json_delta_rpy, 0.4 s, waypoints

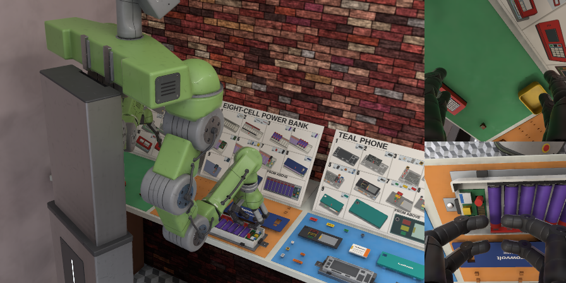R 379 -117 41, 14 3 -99, -33 94 -1, 14, tips 19 -15 130, 18 15 131, -18 15 131, -18 -15 131. L 337 455 111, 0 0 -100, 92 -39 0, 126, tips 18 74 147, 18 -74 147, -18 -74 147, -18 74 147. Base. Camera -628 -1095 1029, 58 68 -45, 77 -64 4

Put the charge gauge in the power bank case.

{"right": {"position": {"x": 62.6, "y": 144.5, "z": 2.9}, "rotation": {"roll": 0.6, "pitch": 0.0, "yaw": -0.3}, "thumb": {"thumb_x": 0.0, "thumb_y": -0.1, "thumb_z": -0.1}, "index": {"index_x": 0.0, "index_y": -0.6, "index_z": -0.1}, "middle": {"middle_x": 0.0, "middle_y": 0.2, "middle_z": 0.0}, "ring": {"ring_x": 0.0, "ring_y": -0.8, "ring_z": 0.4}}, "left": {"position": {"x": 0.7, "y": 0.4, "z": -0.5}}}
